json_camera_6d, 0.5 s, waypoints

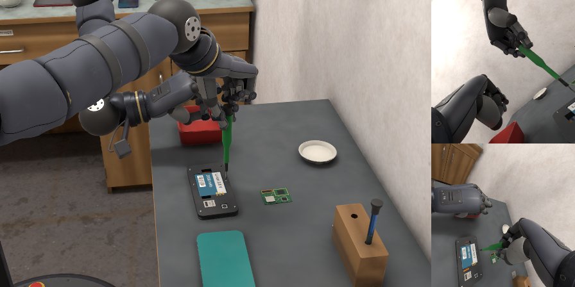R 19 -41 909, 15 85 50, 55 -49 67, 3, tips 15 34 124, 16 59 125, 6 45 63, -10 43 56, -22 42 50. L 11 -63 1042, 84 26 48, -51 71 50, 0, tips 21 -44 80, 18 -48 125, 6 -43 74, -10 -40 67, -22 -39 60. Base. Camera 1489, -1 -83 -56
{"right": {"position": [0.019, -0.041, 0.909], "rotation": [-0.819, -0.175, 0.547, 0.554, -0.493, 0.671], "gripper": 0.003, "thumb": [0.015, 0.034, 0.124], "index": [0.016, 0.059, 0.125], "middle": [0.006, 0.045, 0.063], "ring": [-0.010, 0.043, 0.056], "little": [-0.022, 0.042, 0.050]}, "left": {"position": [0.011, -0.063, 1.042], "rotation": [0.207, 0.658, -0.724, -0.506, 0.705, 0.497], "gripper": 0.000, "thumb": [0.021, -0.044, 0.080], "index": [0.018, -0.048, 0.125], "middle": [0.006, -0.043, 0.074], "ring": [-0.010, -0.040, 0.067], "little": [-0.022, -0.039, 0.060]}, "base": [0.000, 0.000, 0.000]}

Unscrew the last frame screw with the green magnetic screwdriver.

{"right": {"position": [0.019, -0.039, 0.910], "rotation": [-0.959, -0.004, 0.282, 0.234, -0.569, 0.789], "gripper": 0.000, "thumb": [0.018, 0.052, 0.118], "index": [0.019, 0.041, 0.118], "middle": [0.006, 0.045, 0.063], "ring": [-0.011, 0.042, 0.056], "little": [-0.022, 0.042, 0.050]}, "left": {"position": [0.011, -0.062, 1.042], "rotation": [0.207, 0.658, -0.724, -0.506, 0.705, 0.497], "gripper": 0.000, "thumb": [0.021, -0.044, 0.080], "index": [0.017, -0.048, 0.124], "middle": [0.006, -0.043, 0.075], "ring": [-0.010, -0.040, 0.067], "little": [-0.022, -0.039, 0.060]}, "base": [0.001, 0.000, 0.001]}
